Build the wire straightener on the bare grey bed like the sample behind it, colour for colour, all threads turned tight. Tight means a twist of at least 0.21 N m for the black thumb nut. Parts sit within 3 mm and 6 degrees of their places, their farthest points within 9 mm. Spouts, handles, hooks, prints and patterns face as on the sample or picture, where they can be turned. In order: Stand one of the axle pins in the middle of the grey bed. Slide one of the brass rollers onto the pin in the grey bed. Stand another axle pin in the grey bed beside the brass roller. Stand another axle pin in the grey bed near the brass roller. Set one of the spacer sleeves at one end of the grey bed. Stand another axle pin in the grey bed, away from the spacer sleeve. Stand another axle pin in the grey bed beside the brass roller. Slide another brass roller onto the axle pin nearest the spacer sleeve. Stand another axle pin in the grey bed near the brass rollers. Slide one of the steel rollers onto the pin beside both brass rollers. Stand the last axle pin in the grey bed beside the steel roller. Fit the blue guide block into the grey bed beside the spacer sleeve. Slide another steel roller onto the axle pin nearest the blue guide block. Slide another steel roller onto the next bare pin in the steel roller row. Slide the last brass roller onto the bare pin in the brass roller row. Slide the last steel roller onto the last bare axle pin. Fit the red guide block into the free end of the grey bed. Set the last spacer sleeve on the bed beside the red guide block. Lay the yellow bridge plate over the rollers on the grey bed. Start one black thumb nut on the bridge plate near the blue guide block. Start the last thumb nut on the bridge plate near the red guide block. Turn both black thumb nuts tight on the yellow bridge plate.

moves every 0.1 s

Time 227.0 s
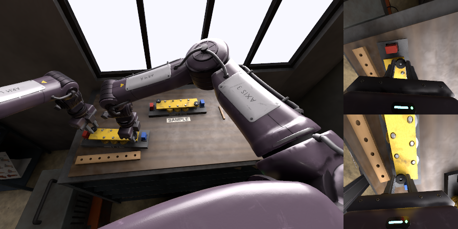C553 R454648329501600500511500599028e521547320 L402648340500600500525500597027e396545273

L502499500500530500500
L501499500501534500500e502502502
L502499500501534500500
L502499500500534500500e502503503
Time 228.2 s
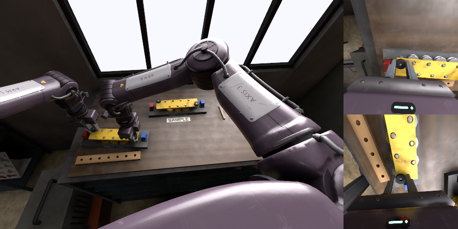C553 R454648328501600500511500599028e521547320 L402648340500600500600500493026e396545272

L502499499500511500500
L502499498500512500500e501505502
R502499499 L501499499500499500500e503502503
Le506500505
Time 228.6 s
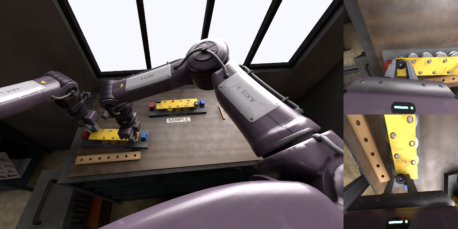C553 R454648328501600500511500599028e521547320 L402648341500600500599500486026e396545272

hold
hold
L501499498
hold
L501499498500506501500
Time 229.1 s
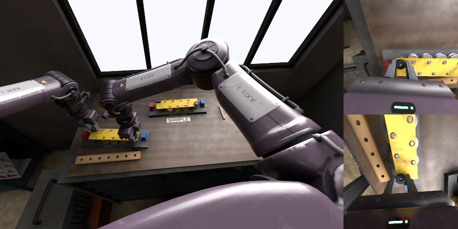C553 R454648328501600500511500599028e521547320 L402648341500600500599500486026e396545273

L501499498500513500500e503505503
L501499498500512500500
hold
L501499498500503501500
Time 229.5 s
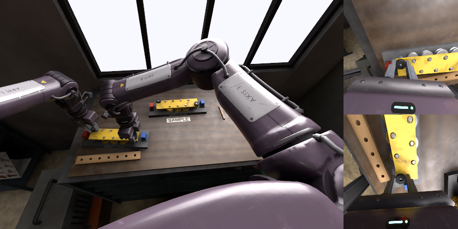C553 R454648328501600500511500599028e521547320 L402648341500600500597500475027e396545273

hold
R502499499500499500500 L501499499500501500500
R502499499500491500500 L501499499500492500500
R501499499500480500500 L501499499500481500500
